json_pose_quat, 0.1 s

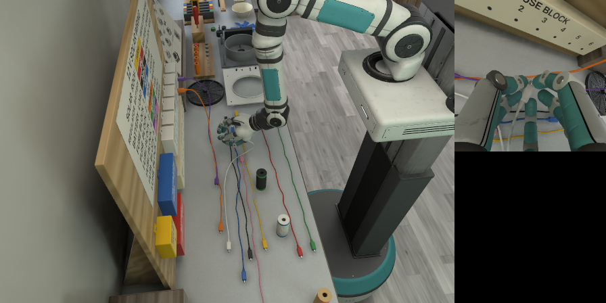R 550 -106 133, 73 -30 -61, -53 -81 -24, 22, tips 0 -19 147, 18 -6 146, 11 15 147, -11 17 147, -18 -7 147. Base. Camera 561 767 1059, -1 -65 -76, -100 8 -5
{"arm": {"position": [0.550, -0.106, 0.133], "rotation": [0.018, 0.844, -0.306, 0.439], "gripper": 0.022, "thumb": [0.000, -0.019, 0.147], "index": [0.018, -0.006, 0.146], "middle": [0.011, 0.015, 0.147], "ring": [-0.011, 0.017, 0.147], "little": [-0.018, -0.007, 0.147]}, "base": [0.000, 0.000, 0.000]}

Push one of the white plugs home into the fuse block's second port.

{"arm": {"position": [0.578, -0.096, 0.126], "rotation": [-0.018, 0.865, -0.245, 0.438], "gripper": 0.007, "middle": [0.011, 0.016, 0.147], "ring": [-0.013, 0.004, 0.142], "little": [-0.012, 0.006, 0.142]}}
